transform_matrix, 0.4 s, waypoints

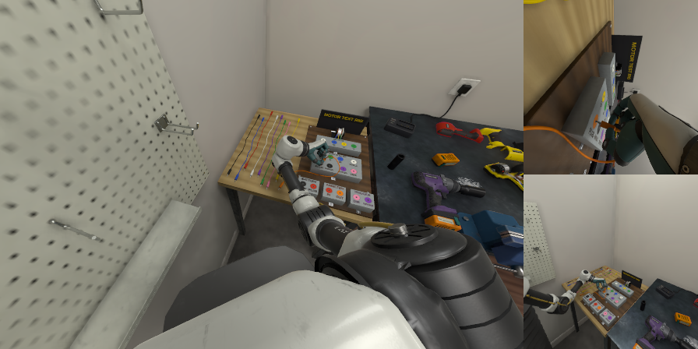R 429 -485 73, -59 -56 -59, 65 -76 7, 0, tips 18 35 106, 20 56 108, 6 45 63, -10 43 56, -22 42 51. Base. Head -22 53. Camera 62 -31 666, 55 -22 -81, -37 -93 0
matrix: 0.484 0.649 -0.587 0.429 0.337 -0.757 -0.559 -0.485 -0.808 0.072 -0.585 0.073; gripper: 0.000; thumb: 0.018 0.035 0.106; index: 0.020 0.056 0.108; middle: 0.006 0.045 0.063; ring: -0.010 0.043 0.056; little: -0.022 0.042 0.051
base: 0.000 0.000 0.000
head: -0.382 0.931

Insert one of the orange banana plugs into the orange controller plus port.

matrix: 0.482 0.649 -0.588 0.437 0.338 -0.757 -0.559 -0.477 -0.808 0.071 -0.585 0.073; thumb: 0.020 0.052 0.097; index: 0.021 0.041 0.098; middle: 0.006 0.044 0.064; little: -0.021 0.041 0.052
